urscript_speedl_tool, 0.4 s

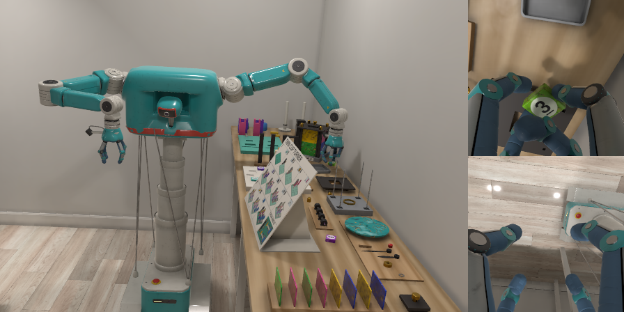R -449 538 1658, 0 100 0, 60 0 80, 67, tips 0 -40 123, 41 0 123, 0 40 123, -40 0 123. L 490 578 1925, 0 100 0, 41 0 91, 29, tips 0 17 123, 28 0 123, 0 -25 125, 18 0 79. Base. Camera 665, 2 29 96, 100 -6 0

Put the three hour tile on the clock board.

speedl(in_tool([0.000, 0.000, 0.000, 0.00, 0.00, 0.00]), a=5) # right
rq_move(120) # right
set_thumb([0.000, 0.000, 0.000]) # right
set_index([0.000, 0.000, 0.000]) # right
set_middle([0.000, 0.000, 0.000]) # right
set_ring([0.000, 0.000, 0.000]) # right
speedl(in_tool([0.096, -0.163, -0.012, -0.01, -0.01, 1.58]), a=5) # left
rq_move(227) # left
set_thumb([0.000, 0.000, 0.000]) # left
set_index([0.000, 0.000, 0.000]) # left
set_middle([0.000, 0.000, 0.000]) # left
set_ring([0.000, 0.000, 0.000]) # left
set_base([0.000, 0.000, 0.000])
